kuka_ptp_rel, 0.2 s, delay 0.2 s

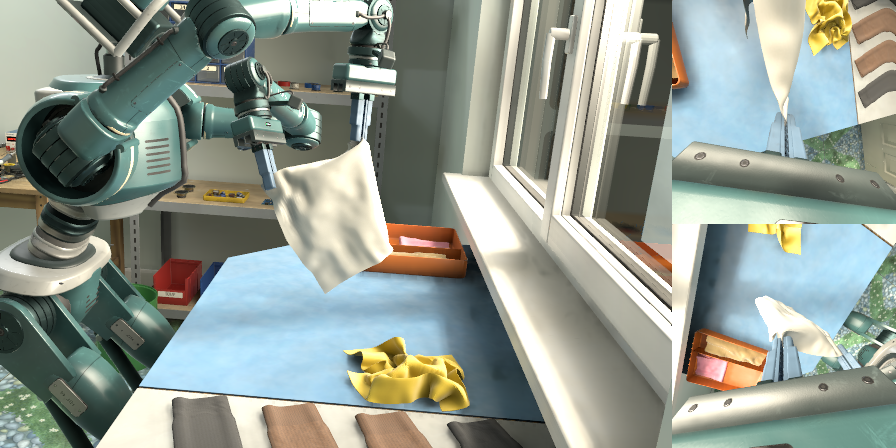R joints 134 2 -121 59 139 -98 98, 492 -36 1071, -3 -9 -100, -79 -61 8, 2. L joints 86 14 -62 125 78 -103 84, 335 -35 970, 32 -31 -90, -38 -91 17, 2. Torso joints 268. Base. Camera 521 -1224 1242, -5 96 -28, 100 7 6

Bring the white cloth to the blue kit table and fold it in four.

R: PTP_REL {A1 -1.28, A2 -2.65, A3 -0.80, A4 -3.34, A5 1.15, A6 0.60, A7 5.33}
R: GRIP(1.8)
L: PTP_REL {A1 4.02, A2 1.82, A3 -1.31, A4 -3.24, A5 7.53, A6 -0.22, A7 1.12}
L: GRIP(0.9)
